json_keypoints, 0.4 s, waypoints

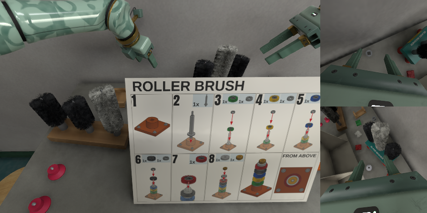R 611 -305 228, 15 60 -79, 97 -25 -1, 56. L 726 52 142, 43 -31 -85, -59 -81 0, 65. Base. Head 0 46. Camera 219 0 418, 70 0 -72, 0 -100 0
{"right": {"points": [593.2, -376.8, 322.7, 574.8, -295.2, 228.6, 648.2, -314.6, 228.1]}, "left": {"points": [675.1, 89.6, 243.8, 701.3, 17.5, 142.2, 751.5, 86.0, 142.1]}, "base": [0.0, 0.0, 0.000], "head": [0.002, 0.800]}

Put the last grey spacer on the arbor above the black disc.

{"right": {"points": [593.4, -376.8, 322.5, 574.8, -295.1, 228.5, 648.3, -314.4, 228.0]}, "left": {"points": [694.4, 87.7, 176.5, 721.4, 15.7, 75.1, 771.5, 84.2, 75.3]}, "head": [0.000, 0.799]}
